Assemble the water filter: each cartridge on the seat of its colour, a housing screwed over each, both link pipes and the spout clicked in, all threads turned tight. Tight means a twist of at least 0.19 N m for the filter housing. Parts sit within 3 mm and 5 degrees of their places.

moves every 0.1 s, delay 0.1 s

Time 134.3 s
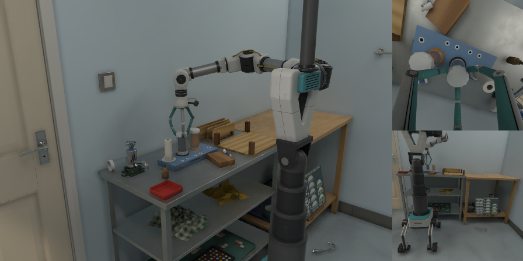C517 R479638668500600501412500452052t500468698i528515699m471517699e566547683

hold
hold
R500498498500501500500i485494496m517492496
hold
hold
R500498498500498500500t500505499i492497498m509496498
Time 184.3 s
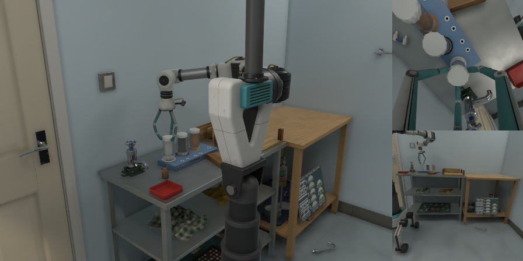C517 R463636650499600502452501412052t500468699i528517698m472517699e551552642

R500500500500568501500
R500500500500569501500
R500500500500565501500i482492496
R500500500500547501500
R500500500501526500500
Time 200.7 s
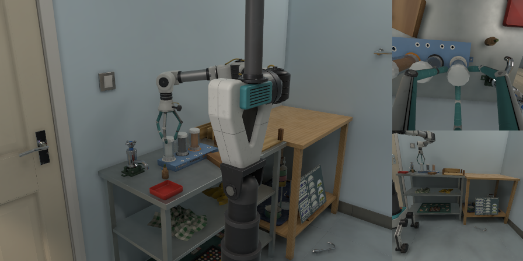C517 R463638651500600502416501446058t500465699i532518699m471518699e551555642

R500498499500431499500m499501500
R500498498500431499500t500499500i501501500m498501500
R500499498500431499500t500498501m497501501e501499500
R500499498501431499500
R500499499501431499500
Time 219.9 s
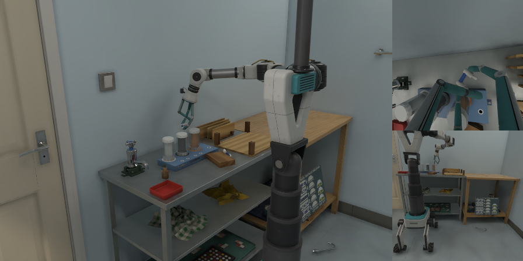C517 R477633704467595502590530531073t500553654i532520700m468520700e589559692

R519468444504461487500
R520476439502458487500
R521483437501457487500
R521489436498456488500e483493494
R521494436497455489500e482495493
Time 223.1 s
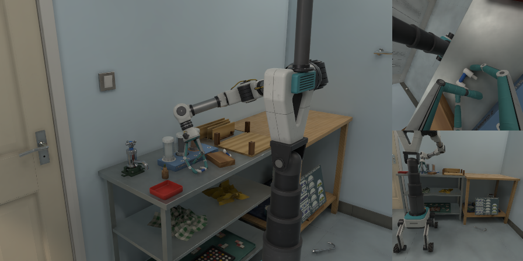C517 R507667626537587467435550558084t500553654i539523700m460523700e564584674

Rm501500499
Ri500501499m501499500
Ri499500499
Ri498499500
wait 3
R500497498
R500492498
R500486498
R501484498503500503500
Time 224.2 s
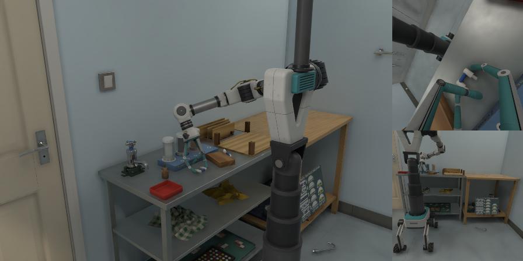C517 R507665626537587467436550558082t500553654i538523700m462523699e564583674

R502485498506500507500
R503487496511500513500e515480518
R504489495516500518500
R506492494520500521500
R507497493521500523500
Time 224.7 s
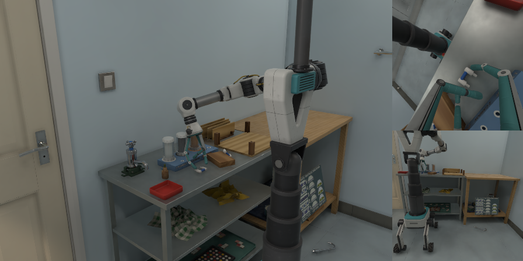C517 R507661626523595479429531563082t500553654i538523700m462522699e570575681

R507500493521500523500
R506503492521500524500
R506505493522500524500
R506506492522500524500
R505506493522500524500
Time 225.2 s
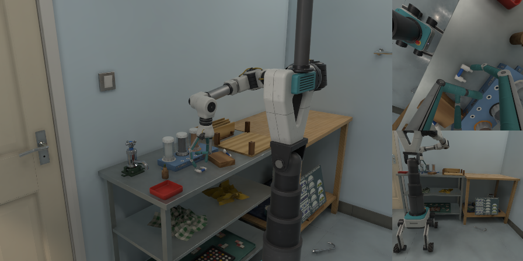C517 R508662626489599510426485566082t500553654i538523700m462522699e571568683

R505507493521500524500
R504508493521500523500
R504508493519500522500
R503507494515500517500
R502505496511500513500
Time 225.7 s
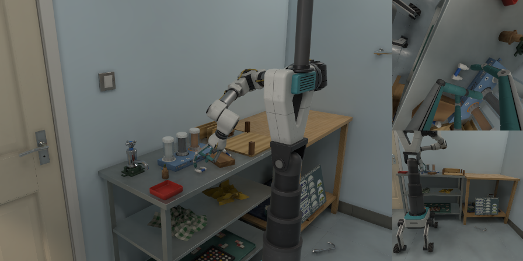C517 R508665626459584537438445556082t500553654i538522700m462522699e563573677

hold
R501501498
hold
hold
hold
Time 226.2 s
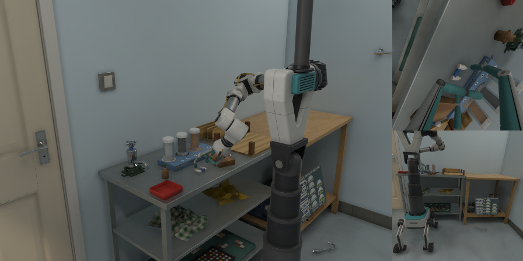C517 R508666625452577543443436552082t500553654i538522700m462522699e561575675

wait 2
R500503499
R500508499
R501513499501499500500
R501516499
R501515498
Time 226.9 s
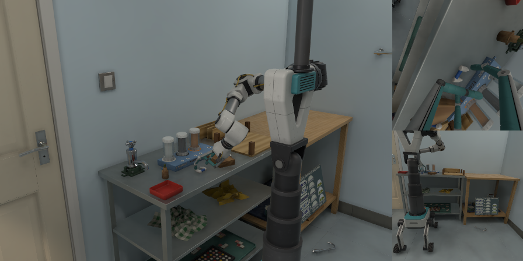C517 R508669626452577543443436551082t500553654i538522700m462522699e561577674

R501512498
hold
hold
R500500499
hold
hold
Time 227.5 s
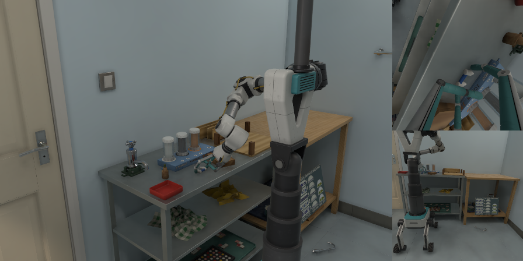C517 R508673625452577543443436551082t500553654i538522700m462522699e561579673

hold
Ri495496500m505497500
hold
Ri495497500m505497500
Ri496498500m504497500
Rm503498500
hold
Ri496498500m504498500
Ri494498499m505497500
Ri493497499m506497500
Ri493498499
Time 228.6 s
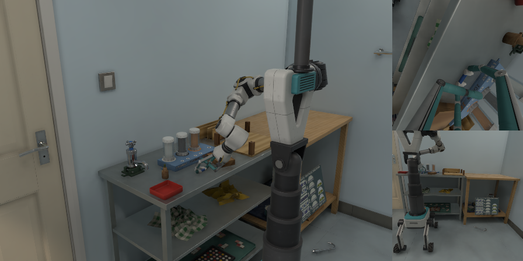C517 R508673625452576543443436551072t500553654i532518700m468518700e561579673

Rm506498499
Ri493499499m506499499
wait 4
R500500499
hold
hold
R499494500499502501500
R498488501496506504500
R494481505490516510500
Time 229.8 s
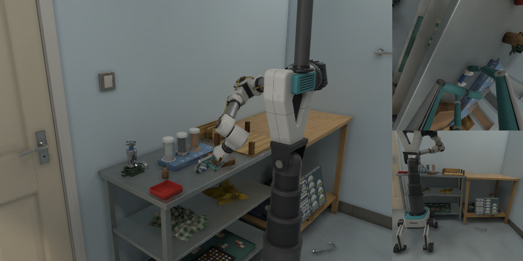C517 R508671626452577543444436553072t500553654i532518700m468518700e561579674

R490477508484527517500
R486476511479536523500e520508512
R485477513476542527500e516504510
R484479514474544529500e514502509
R485481513473544530500e512500508
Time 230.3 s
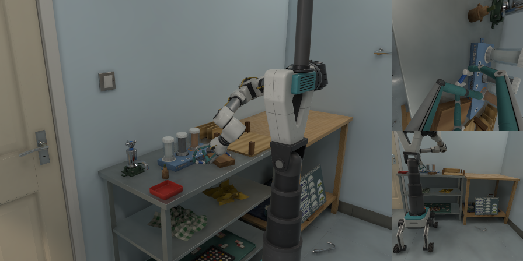C517 R502662631450574545498447585072t500553654i531518700m468518700e568581678

R485483513472544530500e509497507
R485484513472544531500e510500507
R485485512471543531500e509499506
R486485512471543531500e508498505
R486485512471542531500e508499505
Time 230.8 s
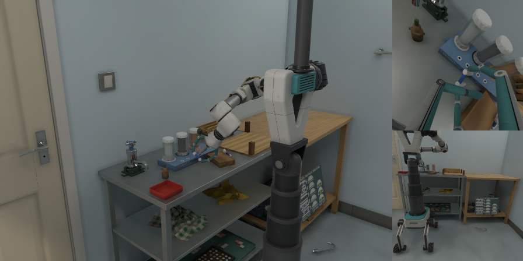C517 R496656637447571547564497576072t500553654i531518700m468518700e571581680

R485485512471542532500e509503504
R485487513470542532500e509503504
R484486514470542532500e510505504
R483487516470541533500e510504504
R482488516470540533500e514513503
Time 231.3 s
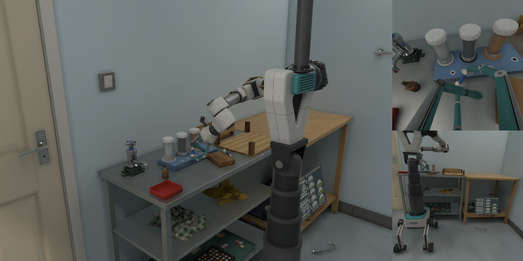C517 R489650643445567549582554517072t500553654i531518700m468518700e574582682

R481494517471537531500e513513502
R481500517473533528500e512514501
R486506513479526522500e509513499
R491509507485519516500e505510499
R496508501492511510500e502506499
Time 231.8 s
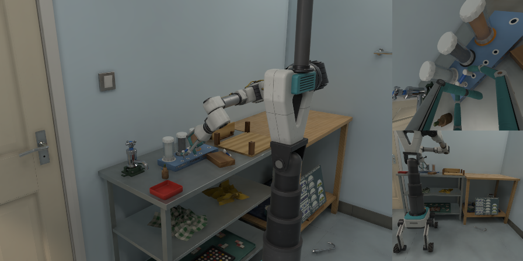C517 R483650649443565551553576462072t500553654i531518700m468518700e578587682

hold
R500501499
R501500499500500500500
R501499499
hold
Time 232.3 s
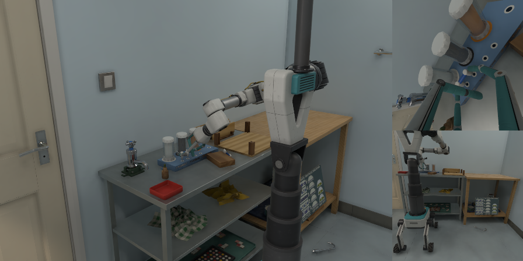C517 R482652650443564551548577457072t500553654i531518700m468518700e578588681

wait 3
R500501498499500501500
R501503498499499501500
R501503498
hold
R500502498
